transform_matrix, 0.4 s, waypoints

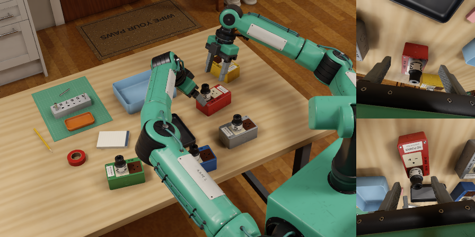R 730 -252 138, 1 36 -93, -100 4 1, 60. L 729 -146 101, -3 -49 -87, 100 -5 -1, 95. Base. Camera -294 754 1242, 57 -46 -67, -66 -75 -5
right matrix: -0.044 -0.999 0.008 0.730 -0.932 0.044 0.359 -0.252 -0.359 0.008 -0.933 0.138; gripper: 0.060
left matrix: 0.039 0.999 -0.032 0.729 0.868 -0.049 -0.494 -0.146 -0.495 -0.008 -0.869 0.101; gripper: 0.095
base: 0.000 0.000 0.000

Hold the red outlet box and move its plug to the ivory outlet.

right matrix: -0.042 -0.999 0.015 0.731 -0.934 0.045 0.354 -0.252 -0.355 0.001 -0.935 0.134
left matrix: 0.039 0.999 -0.025 0.730 0.868 -0.046 -0.494 -0.146 -0.494 -0.003 -0.869 0.090
